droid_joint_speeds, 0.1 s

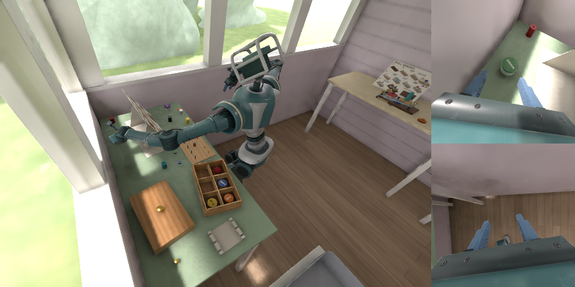R joints 117 74 -117 129 -104 76 67, 418 -304 154, 36 -6 -93, -16 -99 -1, 56. L joints 76 72 -92 60 -65 30 -28, 595 592 84, 74 -3 -67, -3 -100 0, 66. Torso joints 376. Base. Camera -390 922 949, 41 -58 -70, -77 -64 8

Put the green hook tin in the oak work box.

[0.00, 0.01, 0.00, 0.00, 0.00, 0.00, 0.00, 0.49, 0.01, 0.00, 0.00, 0.01, -0.01, 0.00, 0.01, 0.40, 0.000, 0.115, 0.005, -0.16]
